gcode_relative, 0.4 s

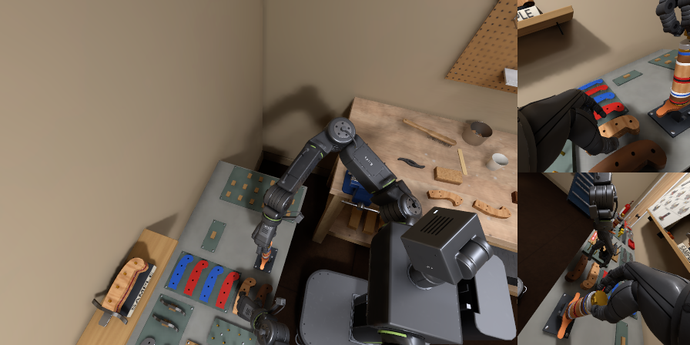R 458 -39 184, -2 -4 -100, 28 96 -5, 25, tips 13 21 104, 20 56 105, 6 62 105, -8 33 54, -18 33 48. L 474 122 83, 0 -40 -92, -99 12 -5, 24, tips 13 -14 104, 13 -64 106, 6 -36 62, -8 -34 55, -18 -33 50. Base. Camera 409 236 1122, 14 -50 -86, -97 -25 -1

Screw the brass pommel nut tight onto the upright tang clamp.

T1 G91 G1 X0.5 Y0.6 Z0.1 A0.5 B-0.2 C13.6 S24.6
T1 M100 (thumb) -0.5 -4.9 0.1
T1 M100 (index) 0.6 3.4 0.4
T1 M100 (middle) 0.0 -4.3 -0.1
T2 G91 G1 X0.5 Y0.3 Z-0.3
